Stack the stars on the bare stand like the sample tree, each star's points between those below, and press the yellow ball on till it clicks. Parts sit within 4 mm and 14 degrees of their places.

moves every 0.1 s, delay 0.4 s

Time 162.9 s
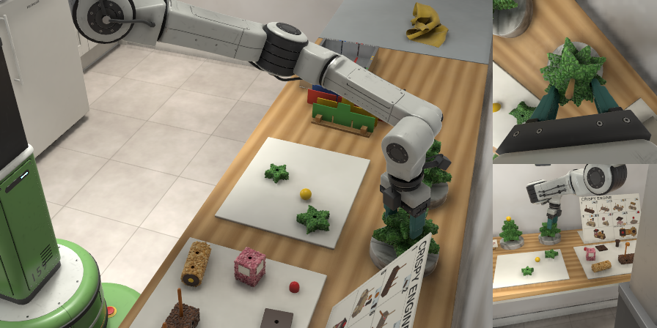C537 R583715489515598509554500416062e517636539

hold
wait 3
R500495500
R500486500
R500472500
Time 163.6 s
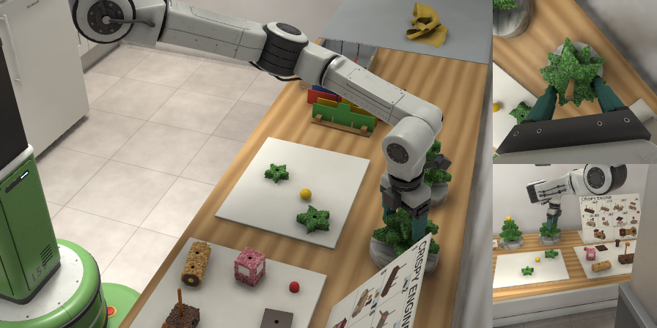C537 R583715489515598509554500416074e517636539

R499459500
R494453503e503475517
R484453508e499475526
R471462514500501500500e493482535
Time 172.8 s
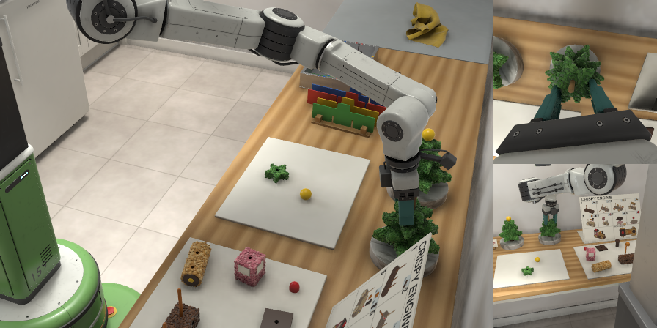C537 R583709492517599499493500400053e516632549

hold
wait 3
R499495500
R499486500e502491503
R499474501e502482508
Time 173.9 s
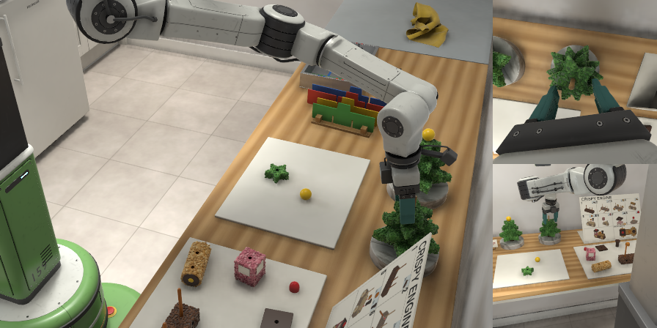C537 R583705492517599499494500400064e516630550

R464487535500489500500e478492543
R461496537500488501500e474495543
R460500538500488501500e471499541
R460501538500488501500e469500539
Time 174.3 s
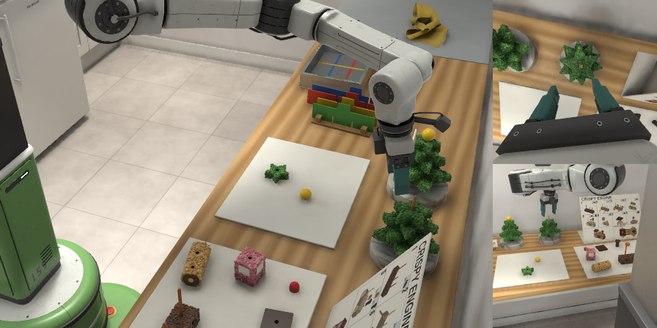C537 R576690498518598500501500400064e515621559

R459501538500488501500e466500538
R459500538500488501500e464499536
R460500538500488500500
R460501537500488500500
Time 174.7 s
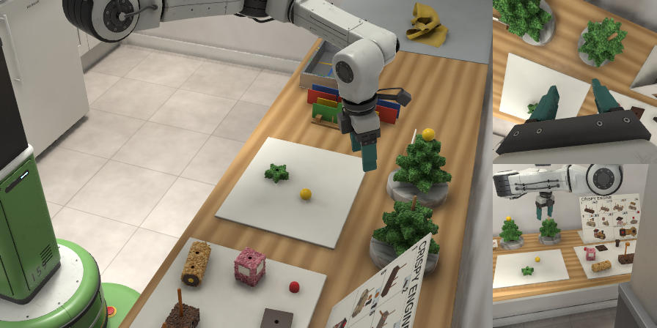C537 R560688514518598503518500402064e504619577

R460502537500488501500
R460505537500488501500
R461510537500488501500
R464519534500488500500
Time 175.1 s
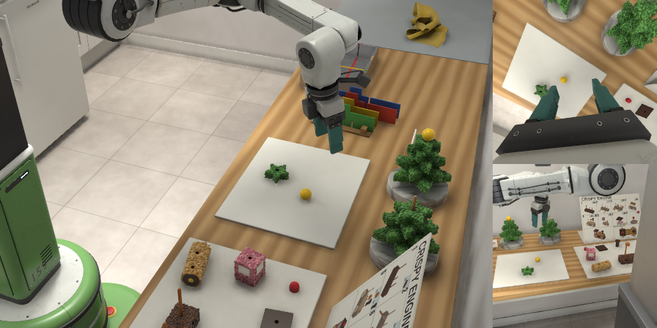C537 R543688530517598506535499406064e489619593

R468528531500489500500
R473537525500489501500e466515508
R479544519500488501500e475521502
R486548513500489500500
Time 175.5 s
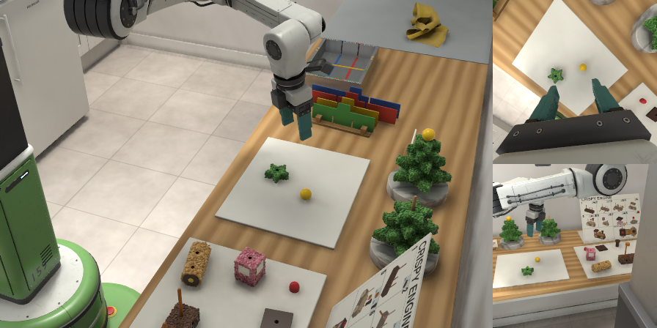C537 R527691546515598508551499414064e469620605

R492547508501490500500
R496539504501492500500
R498528501
R499516500
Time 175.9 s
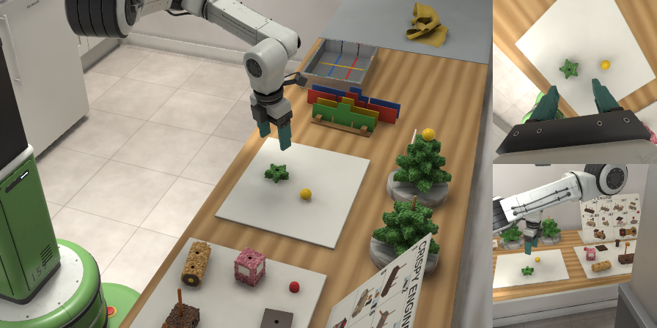C537 R516708556513599510565499424064e454627609

R500507500
hold
hold
hold
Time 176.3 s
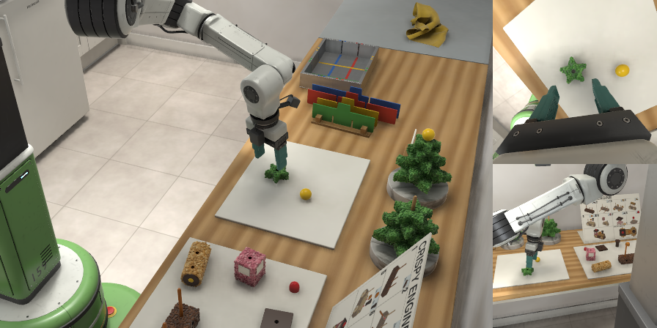C537 R515723558512598512572500431064e451638606

R502509501500501500496
R503519503
R503522503500501501500
R503519503
R503517502500500500496
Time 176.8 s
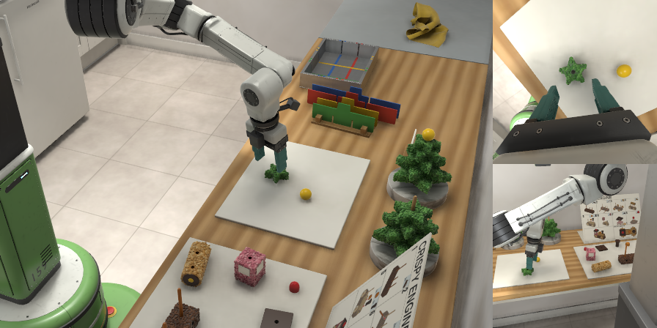C537 R515724558513598512572499430064e451638606

R502514502
R501508501500500499497
hold
R500500500500500500500
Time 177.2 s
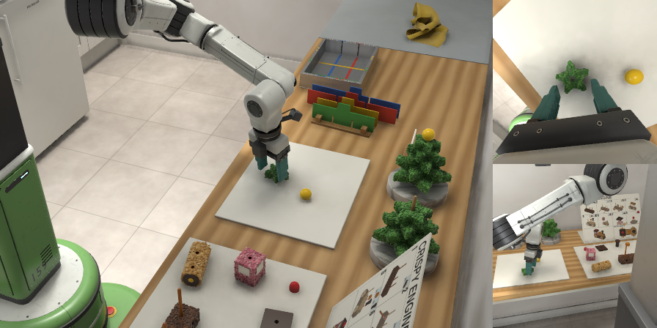C537 R516733559512599512571500429056e453642604

hold
R500500500500500500496
hold
R500499500500500500496
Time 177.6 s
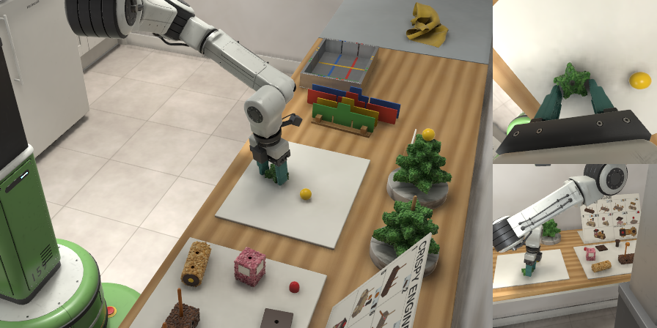C537 R517736560512598512571500429053e453644603

hold
R500499500500500500496
hold
R499498500500500500496
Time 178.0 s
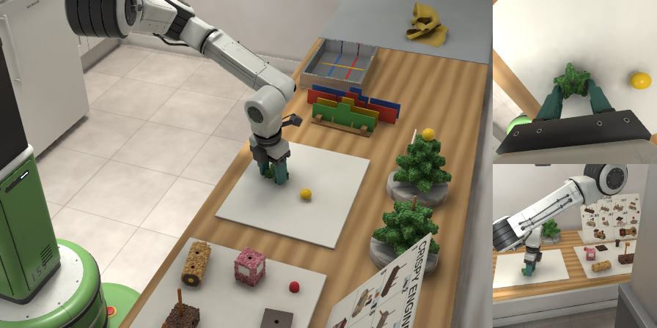C537 R517736560512599512571500429045e453644603

R499491500
R500482500500500500496
R501468500500501500500
R500456500500502500500e498478509
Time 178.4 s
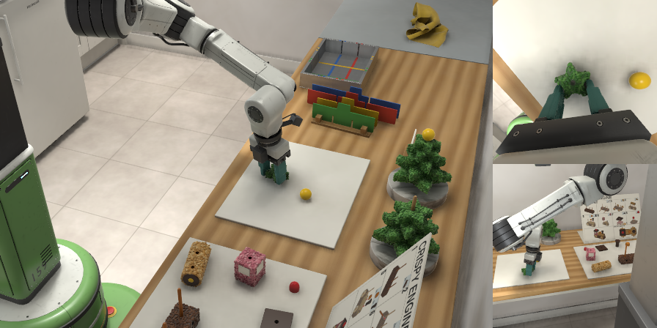C537 R517736560512599512571500429043e453644603

R501448499500502500506
R503446496500503501500
R509447491500503501500
R515449485500503500500
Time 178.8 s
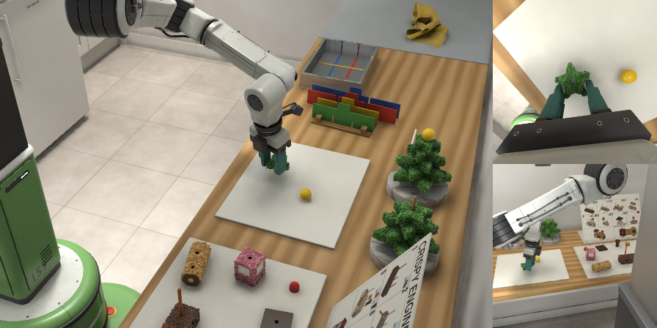C537 R517726560513598512570500429042e453640605

R522456478500503500500
R528464471500503500500
R533474465500503500500
R536483462500503500500
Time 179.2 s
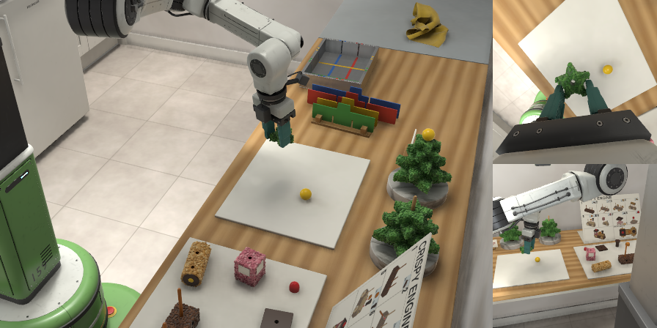C537 R519703557513599511567500426041e455628608

R539491461500503500500
R540496460500503500500
R539499460500503499500
R539500460500503499500
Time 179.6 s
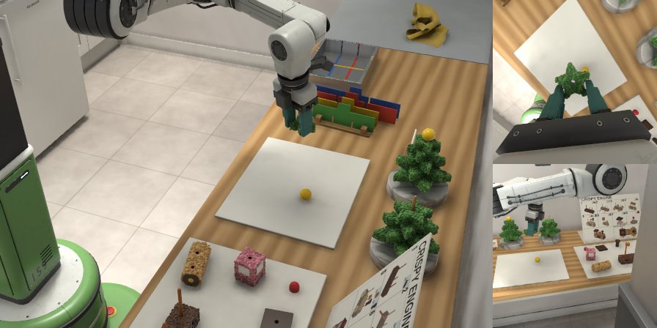C537 R532689544513599511564500423041e471621604

R539500460500503499500e539498462
R539500460500503499500
R539499460500503499500
R539500460500503500500
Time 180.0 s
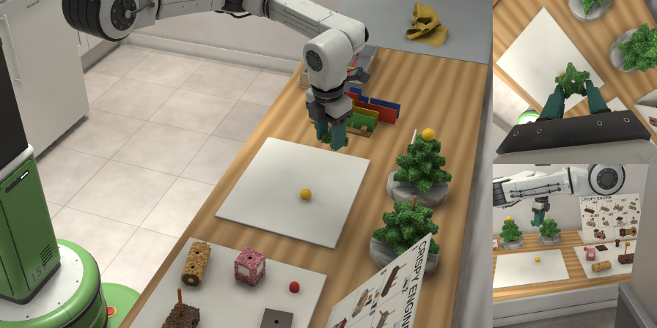C537 R548688527513599511560500420041e491622590

R539500460500503500500
R539501461500503499500
R536504465e519499455
R530509471500501499500e514500460
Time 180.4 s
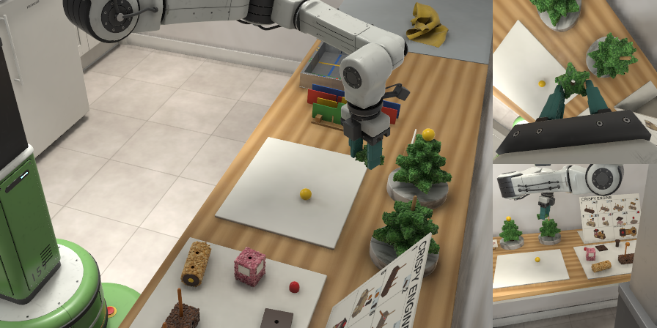C537 R565688509513599510557501418041e507621573

R519512482500501499500
R508513493
R502508500
R501503501
